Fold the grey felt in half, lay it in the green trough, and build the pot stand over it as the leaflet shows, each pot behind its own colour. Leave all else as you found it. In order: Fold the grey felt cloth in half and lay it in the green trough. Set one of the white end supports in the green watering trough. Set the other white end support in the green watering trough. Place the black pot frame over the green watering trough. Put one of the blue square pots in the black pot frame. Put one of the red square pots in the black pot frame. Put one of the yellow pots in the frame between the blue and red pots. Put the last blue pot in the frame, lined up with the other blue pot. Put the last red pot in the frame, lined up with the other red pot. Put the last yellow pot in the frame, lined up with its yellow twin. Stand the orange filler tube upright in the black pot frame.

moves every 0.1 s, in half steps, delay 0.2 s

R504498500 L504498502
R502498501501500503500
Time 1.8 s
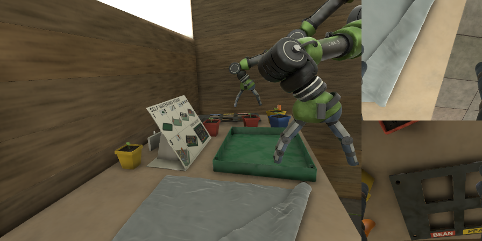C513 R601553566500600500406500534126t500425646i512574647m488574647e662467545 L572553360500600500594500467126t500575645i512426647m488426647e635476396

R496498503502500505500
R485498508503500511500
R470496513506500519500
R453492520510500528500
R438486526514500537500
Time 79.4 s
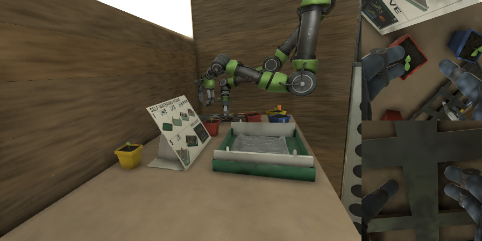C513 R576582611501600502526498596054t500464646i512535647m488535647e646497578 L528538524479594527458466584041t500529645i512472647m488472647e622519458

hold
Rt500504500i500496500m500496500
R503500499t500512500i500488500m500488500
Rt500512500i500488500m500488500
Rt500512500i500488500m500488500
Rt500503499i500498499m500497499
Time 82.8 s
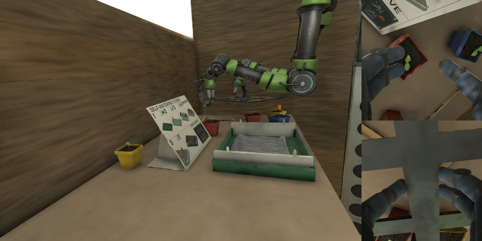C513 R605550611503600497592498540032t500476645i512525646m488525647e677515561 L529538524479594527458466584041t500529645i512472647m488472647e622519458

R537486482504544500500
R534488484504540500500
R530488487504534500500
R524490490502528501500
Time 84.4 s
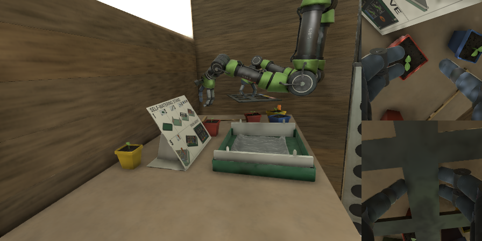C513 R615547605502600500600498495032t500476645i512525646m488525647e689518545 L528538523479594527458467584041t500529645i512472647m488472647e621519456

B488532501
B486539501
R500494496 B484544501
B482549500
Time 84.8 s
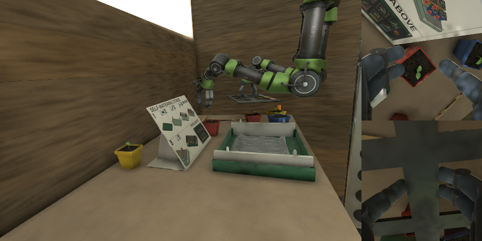C513 R611547592502600500600498495032t500476645i512525646m488525647e685519533 L524538510479594527458466584041t500529645i512472647m488472647e617519443

B480554500
B479559501
B478563501
B477566501
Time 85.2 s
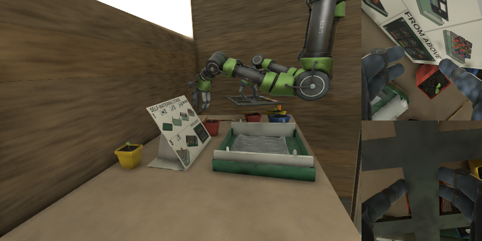C513 R604547570502600500600498495032t500476645i512525646m488525647e678518511 L517538488479594527458467584041t500529645i512472647m488472647e610519421

B475568501
B475570501
B474571501
B475571501
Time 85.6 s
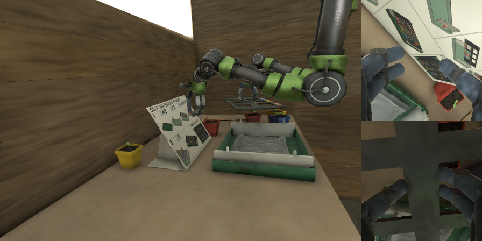C513 R595547545502600500600498495032t500476645i512525646m488525647e671518490 L509539462479594527458466584041t500529645i512472647m488472647e603519400

B474570501
B475569501
B476567501
B478564501
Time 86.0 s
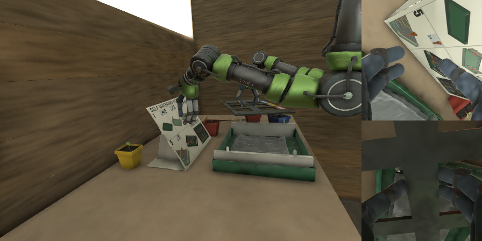C513 R584547511502600500600498495032t500476645i512525646m488525647e659518453 L498539428479594527457466584041t500529645i512472647m488472647e591519363

B479560500
B480555500
B481550501
B483545501
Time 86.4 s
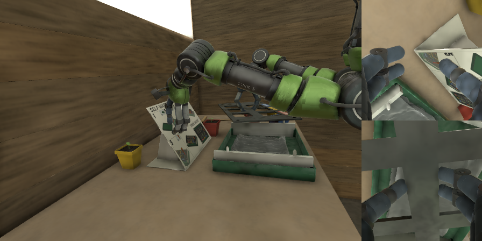C513 R576547488502600500600498496032t500476645i512525646m488525647e652518433 L490539405479594527457466584041t500529645i512472647m488472647e585519343

B486540500
B488534500
B490527501
B493519501
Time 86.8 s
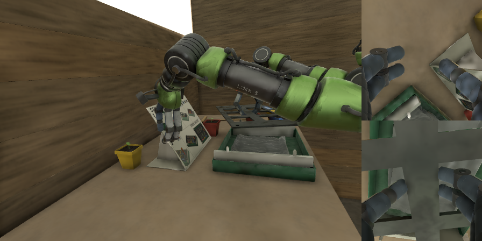C513 R571547469502600500600498496032t500476645i512525646m488525647e646518413 L485538386479594527457466584041t500529645i512472647m488472647e579519323

B496512500
hold
hold
Rt500520493i500480493
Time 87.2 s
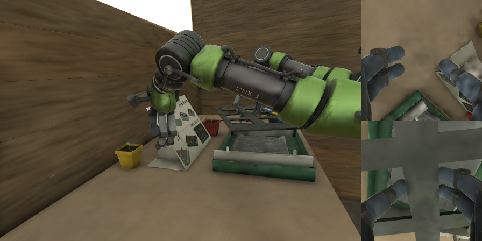C513 R568547462502600500600498496032t500476645i512525646m488525647e643518404 L482539378479594527457466584041t500529645i512472647m488472647e576519314

hold
hold
hold
R502496496
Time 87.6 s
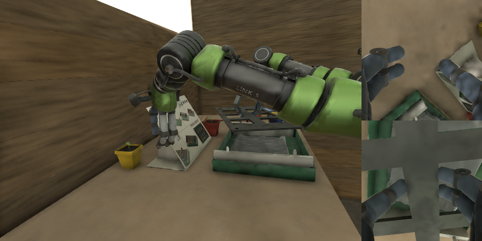C513 R568547463502600500600498496032t500476645i512525646m488525647e643518404 L482538379479594527457466584041t500529645i512472647m488472647e576519314

R505498498500502500500
R510502499500508500500
R514504499500512500500
R521508495500518500500
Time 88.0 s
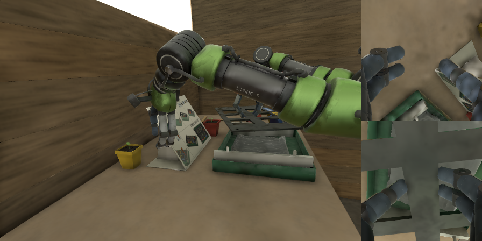C513 R569547462502600500600498495032t500476645i512525646m488525647e643519404 L482538379479594527457466584041t500529645i512472647m488472647e576519314

R525512495500522500500
R531518494501526498500
R533522493501528498500
R533522493501528498500
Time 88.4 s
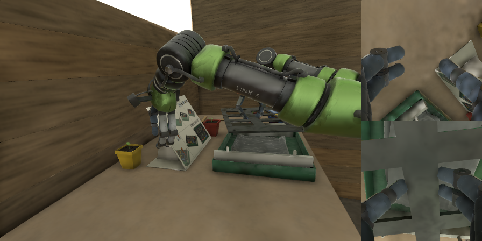C513 R572549462502600499599498485032t500476645i512525646m488525646e646519401 L482538379479594527457466584041t500529645i512472647m488472647e576519314

R530522496500526500500
R524520497502522501500
R518518496502516501500
R513512498500512500500
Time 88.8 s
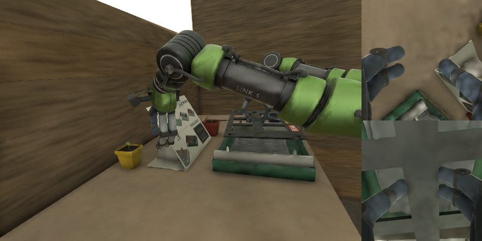C513 R577554461502600499595497469032t500476645i512525646m488525646e651519397 L482538379479594527457466584041t500529645i512472647m488472647e576519314

R506506497
hold
hold
hold
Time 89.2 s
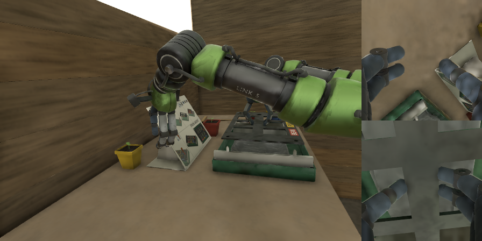C513 R579557461502600499593498463032t500476645i512525646m488525646e653518394 L482538379479594527457466584041t500529645i512472647m488472647e576519314

R503502499501500498500
R502510501500502496500
R500520500
R500524500497502496500
R501526498
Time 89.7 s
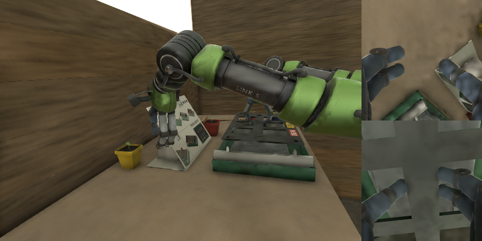C513 R579558461503600499592497462032t500476645i512525646m488525646e653518394 L482538379479594527457466584041t500529645i512472647m488472647e576519314

R501524498
R501520498
R501514498
hold
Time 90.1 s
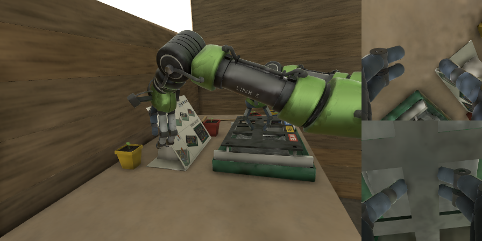C513 R579563461504600498592495461032t500476645i512525646m488525646e653518394 L482538379479594527457466584041t500529645i512472647m488472647e576519314

hold
hold
R503500499
R503504499
R503510499
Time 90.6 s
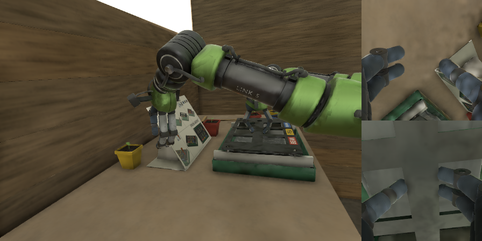C513 R579565461504600498592495462032t500476645i512525646m488525646e653518394 L482538379479594527457466584041t500529645i512472647m488472647e576519314

R501512498
R501512498
R501508498
hold
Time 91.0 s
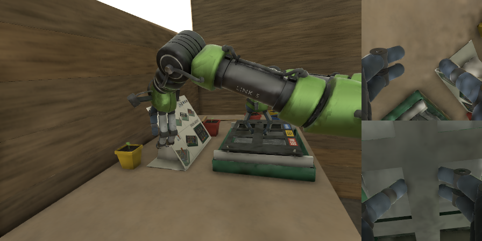C513 R579567461504600498592495462032t500476645i512525646m488525646e653518394 L482538379479594527457466584041t500529645i512472647m488472647e576519314

hold
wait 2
R503498499
R502498501
hold
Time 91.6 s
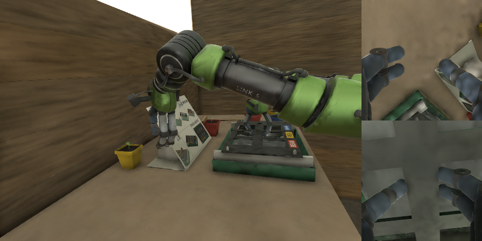C513 R579568461504600498592495462032t500476645i512525646m488525646e653518394 L482538379479594527457466584041t500529645i512472647m488472647e576519314

hold
R503500499t500510498i500490497m500489497
Rt500501500i500499500m500499500 L503496499
R503498499t500499500i500502500m500502500 L503494499
R502494501t500498500i500503500m500503500 L503490499
R502482501t500497500i500504500m500504500 L500482500
R499466502500498500500t500492500i500507500m500507500 L501472498
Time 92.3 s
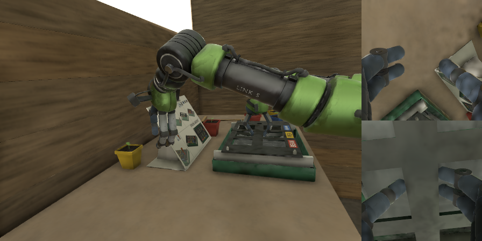C513 R579568461504600498592495462036t500473645i512527647m488527647e653518394 L482538379479594527457466584041t500529645i512472647m488472647e576519314

R483456507502494501500t500483500i500515500m500515500 L501458498
R465452515504490500500t500477500i500522500m500522500 L503450499
R437452527505484498500t500476500i500524500m500524500 L503444499
R415452536507480499500t500483500 L500444500
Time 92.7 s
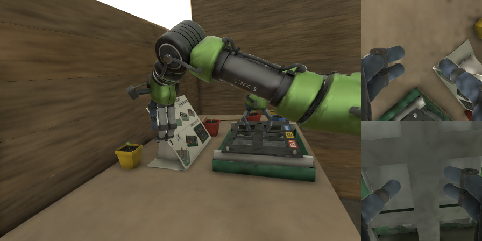C513 R577563462504600499593496463058t500462645i512537647m488537647e652519395 L482533379479594527457466584041t500529645i512472647m488472647e575518314

R396452544507478499500 L500450500
R389452549506476501500 L501458498
R395456547506478501500 L503470499
R406460540506480501500 L504480497
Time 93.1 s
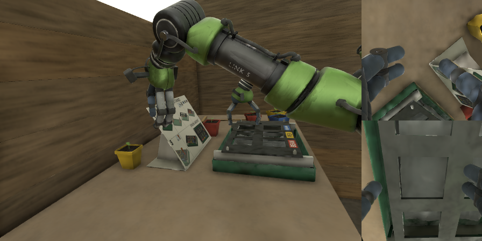C513 R560554470505600504597496476098t500442646i512557647m488557647e638518408 L482524379479594527457466584041t500529645i512472647m488472647e570518317

R424466531506484501500 L504490497
R441472525506488501500
R461482517504492502500
R478490511502494501500
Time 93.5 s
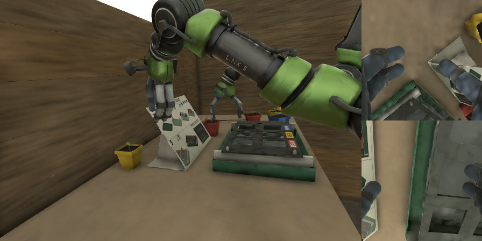C513 R547549475504600507599497485099t500441646i512557647m488557647e628515416 L482521379479594527457466584041t500529645i512472647m488472647e570518317

R491494504
hold
hold
hold
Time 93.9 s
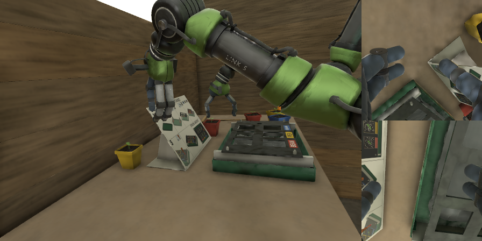C513 R542547477504600509599497489099t500441646i512557647m488557647e623513419 L482521379479594527457466584041t500529645i512472647m488472647e570518317

B502497500
B505491500
B511481500
B517471499
B524462499
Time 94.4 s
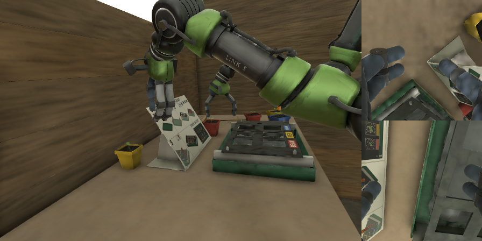C513 R542547479504600509599497488099t500441646i512557647m488557647e624513420 L483521380479594527457466584041t500529645i512472647m488472647e570518319

L503498511 B528455499
B532448499
B534444499
B535442499
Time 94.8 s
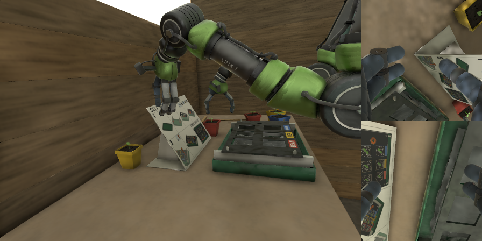C513 R545547499504600509599497488099t500441646i512557647m488557647e625513438 L485521401479594527457466584041t500529645i512472647m488472647e571518336

B535441499
B535442499
B534445499
B531450499
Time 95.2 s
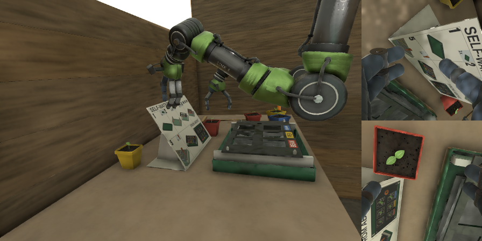C513 R548547528504600509599497488099t500441646i512557647m488557647e629513465 L488521430479594527458466584041t500529645i512472647m488472647e574518364

B527455499
B522463499
B517472499
B511482499
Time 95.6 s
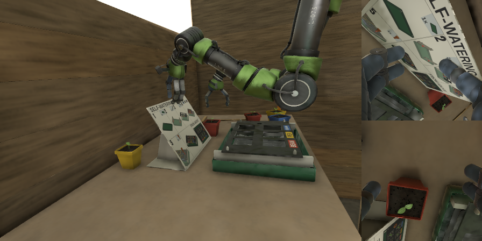C513 R551547554504600508599497488099t500441646i512557647m488557647e632513494 L491521457479594527458467584041t500529645i512472647m488472647e577518393

hold
hold
hold
hold
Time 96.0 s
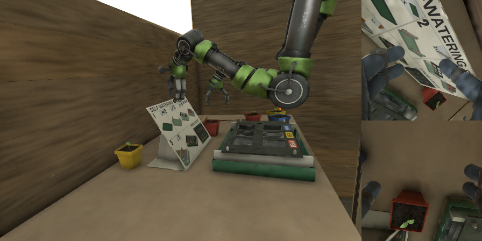C513 R552547560504600508599497487099t500441646i512557647m488557647e633513500 L492521462479594527458467584041t500529645i512472647m488472647e578518399

hold
hold
hold
hold
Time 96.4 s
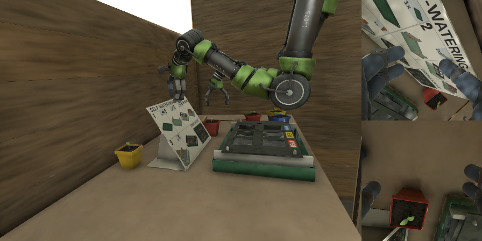C513 R552547559504600509599497487099t500441646i512557647m488557647e633513500 L491521461479594527458466584041t500529645i512472647m488472647e578518398

hold
hold
R498498499
R492500502500498500500
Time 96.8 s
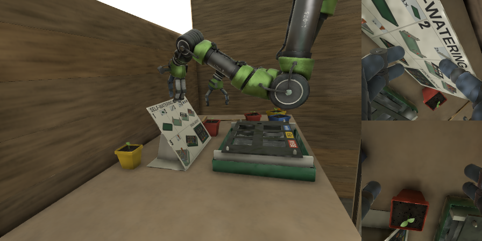C513 R552547559504600509599497487099t500441646i512557647m488557647e633513500 L491521461479594527458466584041t500529645i512472647m488472647e578518398

R480502507502496501500
R466504511502494501500
R450508516504490502500
R435510519504486500500
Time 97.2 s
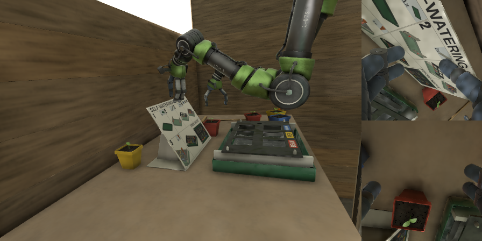C513 R550547560504600509599498489099t500441646i512557647m488557647e632513500 L491521461479594527458466584041t500529645i512472647m488472647e578518398

R418514526506484501500
R404514530506482501500
R397516535505480503500
R395516534507480504500
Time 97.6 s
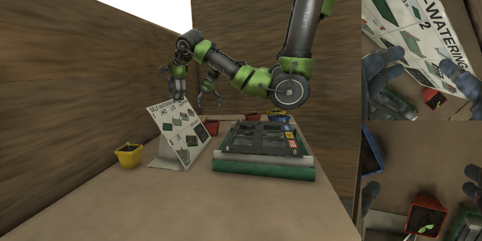C513 R536550564503599512600498498099t500441646i512557647m488557647e621507506 L491521461479594527458466584041t500529645i512472647m488472647e578518398

R404516530507480504500
R418514526507482504500
R437512520504486505500
R450510516503488504500
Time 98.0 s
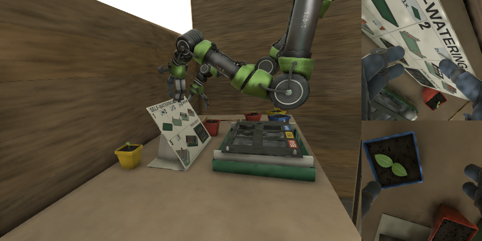C513 R520553569500599515600498508099t500441646i512557647m488557647e611500512 L491521461479594527458466584041t500529645i512472647m488472647e578518398

R467508510
R481504506502494501500
hold
R500500500
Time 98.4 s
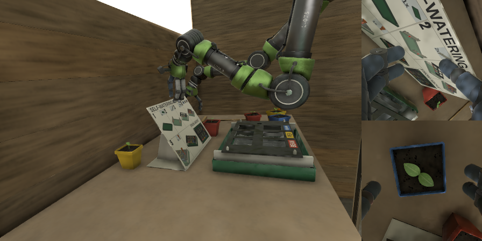C513 R511555572498599517599500515099t500441646i512557647m488557647e602491517 L491521461479594527458466584041t500529645i512472647m488472647e578518398

hold
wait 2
R503508499
R503518499
R504536502
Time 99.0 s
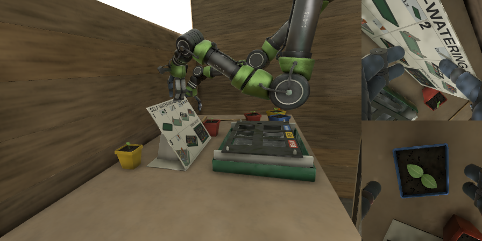C513 R511555572498598517599500516099t500441646i512557647m488557647e601490517 L491521461479594527458466584041t500529645i512472647m488472647e578518398

R504550502
R504556502
R503550499
R503536499
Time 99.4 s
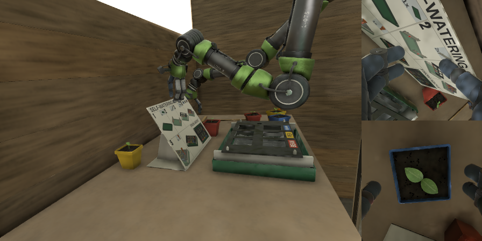C513 R511562573498599517599500516099t500441646i512557647m488557647e600488519 L491521461479594527458466584041t500529645i512472647m488472647e578518398

R501522498
R504510497
hold
hold
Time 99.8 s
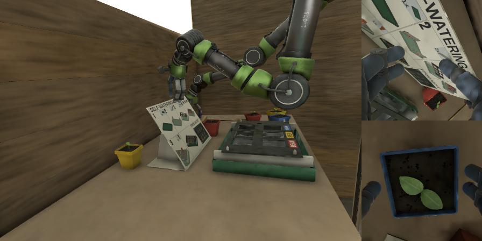C513 R511568573498599517599500516099t500441646i512557647m488557647e598486520 L491521461479594527458466584041t500529645i512472647m488472647e578518398

hold
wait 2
R504496497
hold
hold
